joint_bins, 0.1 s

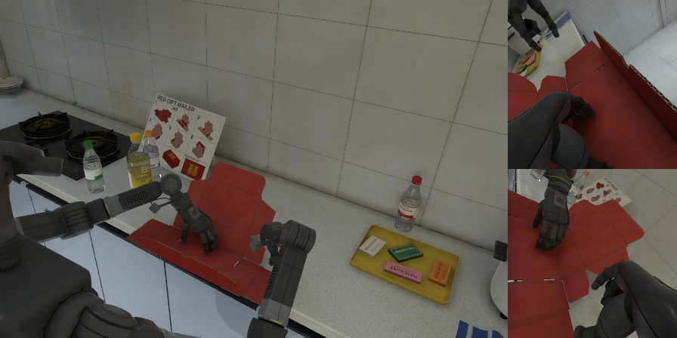R joints 49 36 -7 89 70 -86 -32, 574 -281 909, 15 16 -98, 66 72 22, 39, tips 15 10 124, 15 85 125, 7 43 74, -10 40 66, -21 39 59. L joints 70 8 -51 59 79 -79 -51, 569 -25 817, -2 -1 -100, -1 100 -1, 81, tips 15 2 125, 21 -91 126, 5 -97 125, -12 -98 122, -27 -97 106. Torso joints 218. Base. Camera -220 -642 1702, 76 40 -51, 49 -87 4

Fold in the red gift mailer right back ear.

138 123 123 103 128 130 109 104 128 128 128 128 128 128 128 128 128 128 128 128 128 128 128 127 129 128 132 127 130 129 177 128 128 128 128 128 128 128 128 128 128 128 128 128 128 128 128 128 128 128
